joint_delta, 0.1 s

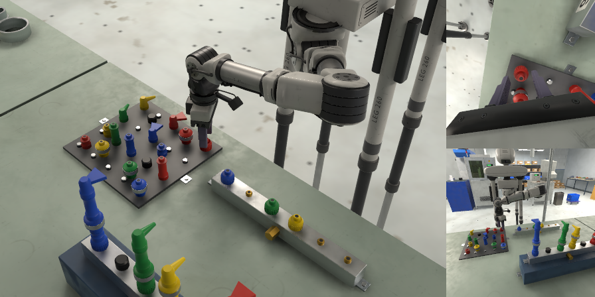R joints -49 108 87 141 76 79 -33, 522 -116 40, 0 1 -100, 84 54 1, 46. Torso joints 592. Base. Camera 1262 645 966, -54 -51 -67, -69 73 0

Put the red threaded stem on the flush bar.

R507491531504531487493500 B500500500
